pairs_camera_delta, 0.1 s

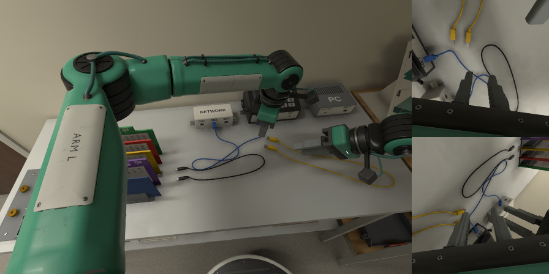R 273 34 573, -66 18 73, -74 -36 -58, 36. L 178 -25 624, 4 59 80, -38 75 -54, 26. Base. Camera 643, -5 -59 -80

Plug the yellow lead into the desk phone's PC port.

R: position x=+0 y=+1 z=-1 rotation rx=-0.1 ry=-0.4 rz=+0.2 | L: position x=+38 y=-4 z=+54 rotation rx=+0.5 ry=-0.1 rz=-0.6 | base forward=+0 left=+0 turn_left=+0.0
